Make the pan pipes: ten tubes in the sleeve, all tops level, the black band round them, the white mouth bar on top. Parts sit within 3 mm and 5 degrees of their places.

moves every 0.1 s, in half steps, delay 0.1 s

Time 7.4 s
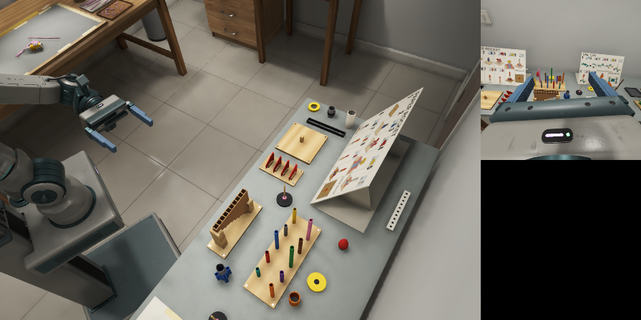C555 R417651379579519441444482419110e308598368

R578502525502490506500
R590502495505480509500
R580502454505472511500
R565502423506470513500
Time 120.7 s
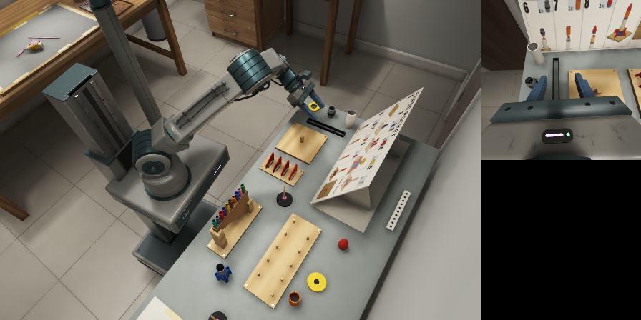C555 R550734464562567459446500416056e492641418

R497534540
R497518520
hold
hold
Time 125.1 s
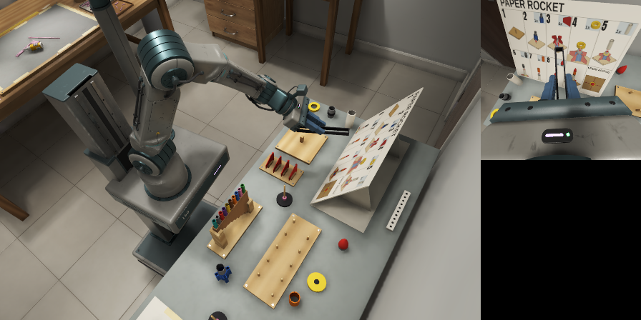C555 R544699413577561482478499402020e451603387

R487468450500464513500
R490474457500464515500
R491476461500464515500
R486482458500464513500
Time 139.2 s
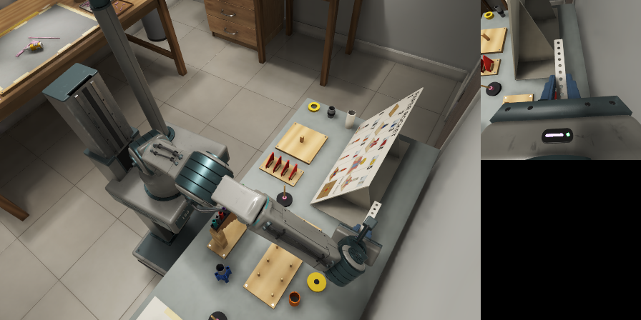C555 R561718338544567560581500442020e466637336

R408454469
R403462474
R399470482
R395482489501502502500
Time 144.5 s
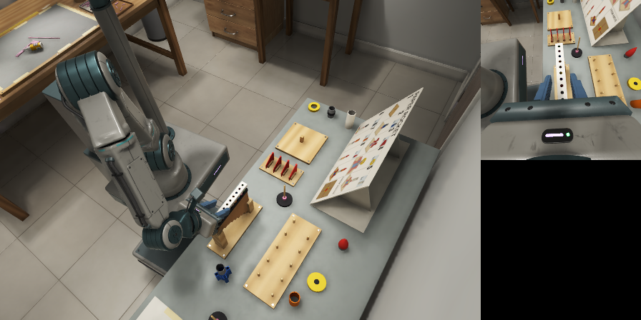C555 R465704354544567560581500441052e417598370

R469416457502500499513
R467420460
R475438466
R483458478
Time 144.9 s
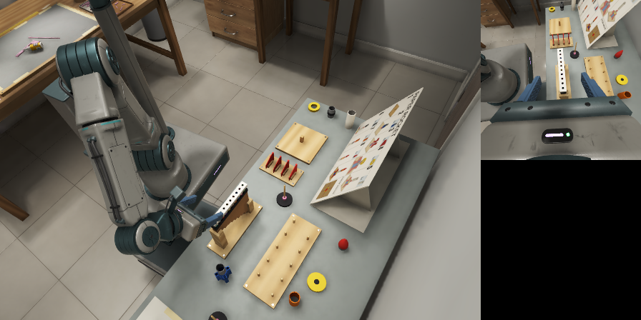C555 R459687346544567560580500441080e415596378

R493480490
R497494497
hold
hold
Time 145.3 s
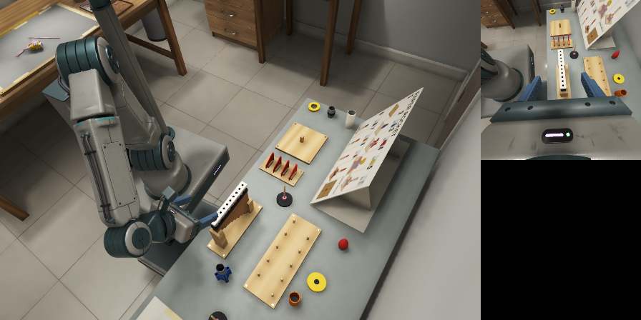C555 R457684344544566560581500441080e415596380

hold
hold
hold
hold
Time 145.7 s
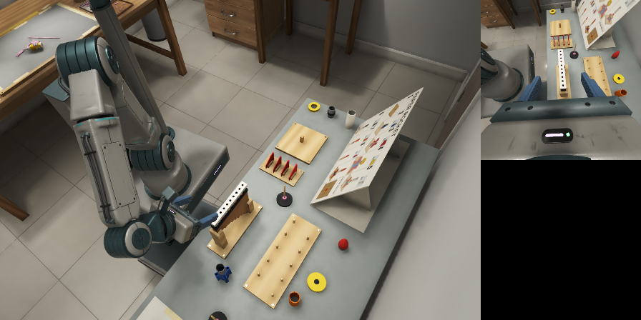C555 R457684344544566560581500441080e415596379

hold
hold
hold
hold
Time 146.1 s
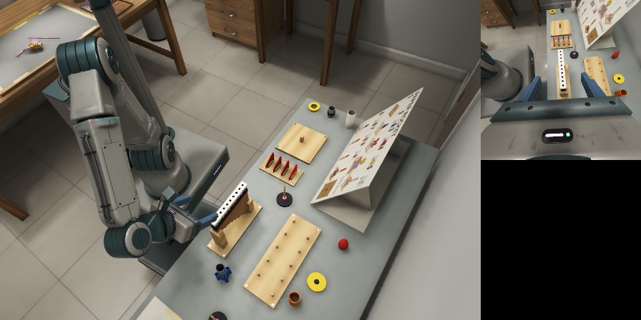C555 R457684344544566560581500441080e415596379

done
